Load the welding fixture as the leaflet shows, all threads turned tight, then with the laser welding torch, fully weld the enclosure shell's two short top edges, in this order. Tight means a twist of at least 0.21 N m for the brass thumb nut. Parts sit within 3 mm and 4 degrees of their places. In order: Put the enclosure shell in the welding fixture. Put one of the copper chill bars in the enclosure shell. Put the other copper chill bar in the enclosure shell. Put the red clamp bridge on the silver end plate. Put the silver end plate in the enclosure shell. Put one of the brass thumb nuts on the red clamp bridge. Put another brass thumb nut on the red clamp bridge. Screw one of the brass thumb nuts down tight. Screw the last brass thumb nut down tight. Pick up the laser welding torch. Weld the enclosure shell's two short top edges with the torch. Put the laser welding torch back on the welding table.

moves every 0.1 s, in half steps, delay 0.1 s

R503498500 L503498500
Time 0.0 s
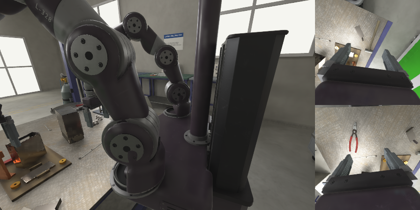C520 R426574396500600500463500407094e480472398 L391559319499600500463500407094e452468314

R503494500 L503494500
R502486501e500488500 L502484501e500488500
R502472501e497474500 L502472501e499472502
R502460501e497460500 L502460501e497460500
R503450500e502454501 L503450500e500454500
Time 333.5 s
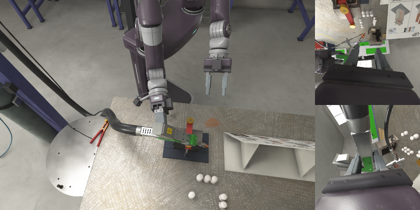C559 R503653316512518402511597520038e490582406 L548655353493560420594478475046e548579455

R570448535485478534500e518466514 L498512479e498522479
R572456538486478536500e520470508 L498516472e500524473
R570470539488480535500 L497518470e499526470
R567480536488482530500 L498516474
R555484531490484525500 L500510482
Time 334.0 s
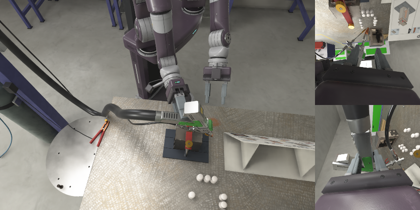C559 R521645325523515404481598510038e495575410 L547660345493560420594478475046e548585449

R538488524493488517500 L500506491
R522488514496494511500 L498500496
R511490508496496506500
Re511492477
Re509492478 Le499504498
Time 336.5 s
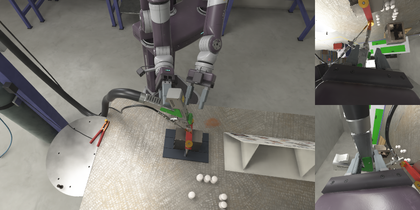C559 R498645337498514401476596514038e495574423 L523661346469560426582478448046e555586445

B509524446
L499498503 B506519459
B504511475
hold
hold
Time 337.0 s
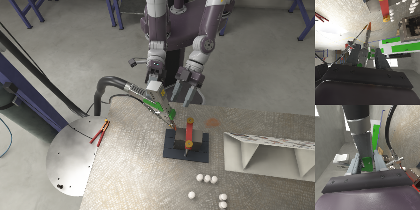C559 R488644344485514402478596517038e495574429 L513661349460560431575478438046e557587443

L499498503
hold
R505492506498500505500
hold
hold
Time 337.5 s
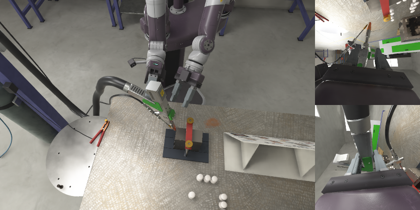C559 R487645343485514402478596517038e495574429 L513661349460560430575478438046e557586443

hold
hold
hold
hold
hold
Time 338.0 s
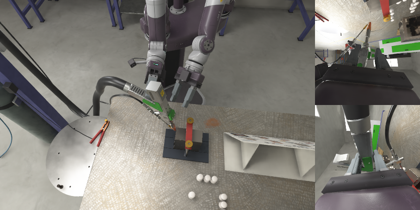C559 R487645343485514402478596517038e495574429 L513661349460560431575478438046e557586443

hold
hold
hold
R502496504500498504500 L500502504498498501500
R503498505500494504500 L497508504498496501500
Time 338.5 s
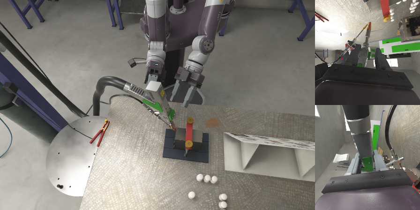C559 R487645343486514402478596517038e495574428 L513661349460560430576478438046e557587443

R502500504498490505500e489502481 L493514504497490499500e496512500
R500502504497486504500 L487524506496488502500
R500506504497484504500 L484530508496488502500
R501506506498484505500 L488528508496486500500
R503504505498486505500 L493526508496484500500
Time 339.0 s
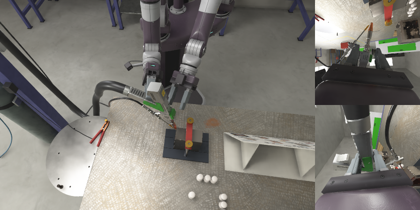C559 R488648344498513401475596513038e491575425 L510668349467557425582477447046e553593443

R503506505498484505500 L494532505496482500500
R503510505498480505500 L492538502494482501500
R500514504498482505500 L489536496496486500500
R500514504497486504500 L490530489496490500500
R502512504497490504500 L491522482496494502500
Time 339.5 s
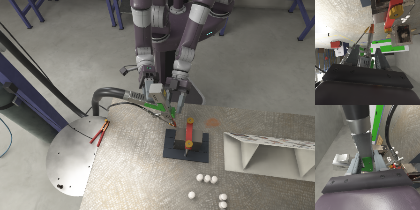C559 R488652344513512402473596509038e485579421 L507677348478555419588475459046e546599440

R503510505 L495518480498496501500
R502506504 L497512479
R502502504 L497510484
L497506488
L499502494
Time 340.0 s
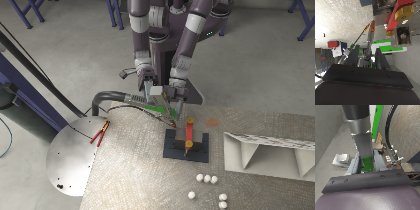C559 R488655344515513402472596508038e484581418 L506681342479554419589475461046e544606437

R502492504497498504500 L502500499
hold
hold
hold
L500496504500500500460
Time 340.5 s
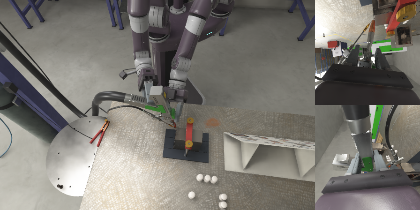C559 R488655344515512402472596508038e484581418 L506682342479554418589475461046e544606436

L500496504500500500460
L500498504500502500470
hold
hold
hold
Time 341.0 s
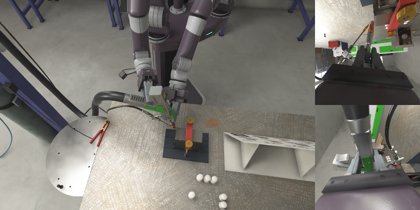C559 R487655344515512402472596507038e484581418 L506682342478554419588476460021e545606436

hold
hold
hold
hold
hold
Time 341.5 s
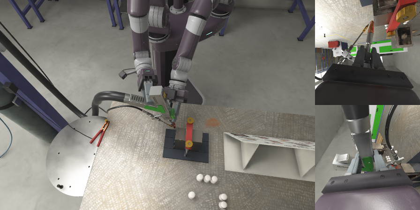C559 R487655344515512402472596507038e484581418 L506682342478555419588476460021e545606436

hold
hold
hold
R507496505 L503494505
R508496507 L505496506497498499500
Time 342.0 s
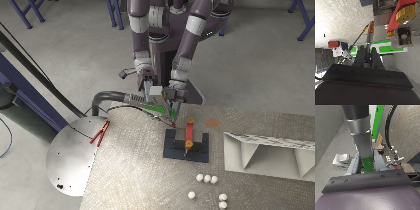C559 R487655344515512402472596507038e484581418 L506682342479555419588476460021e545606436

R511496508498498501500 L505496506
R511498508 L506498508
hold
R507496505499498503500
hold
